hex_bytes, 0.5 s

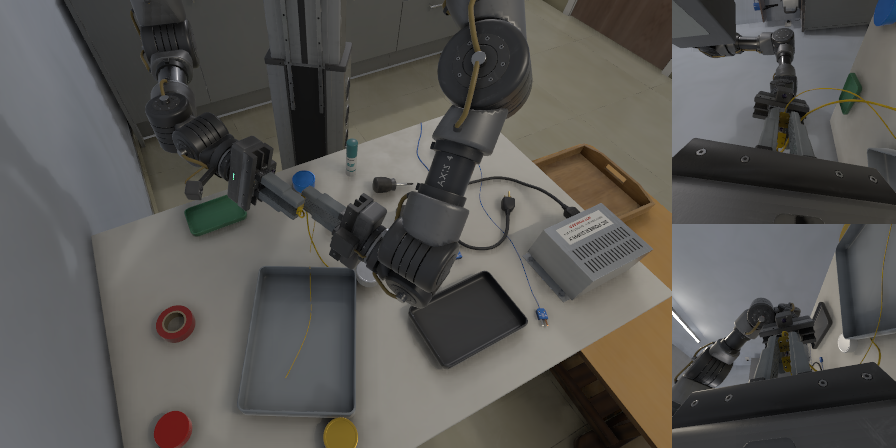R -65 489 388, 78 10 -61, -25 95 -17, 15. L -41 499 410, -79 -10 61, -26 95 -17, 15. Base. Camera 681, 0 81 59, 100 0 0

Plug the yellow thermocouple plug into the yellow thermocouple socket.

8008087FD800800800FFE7A87FE7C5800800800FF6800800800
